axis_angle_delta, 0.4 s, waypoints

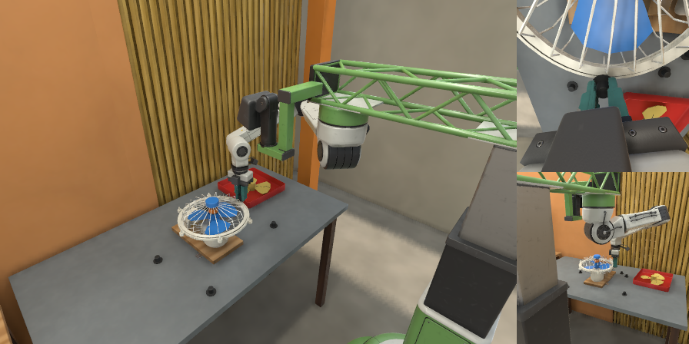R 721 63 173, 0 0 -100, 96 27 0, 18. Base. Camera -92 765 873, 62 -62 -48, -71 -71 -1

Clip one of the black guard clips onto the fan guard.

position: 0.0 0.0 -1.1; rotation: -0.34 -0.91 0.23 0.1; gripper: 0.0
base: 0.0 0.0 0.0
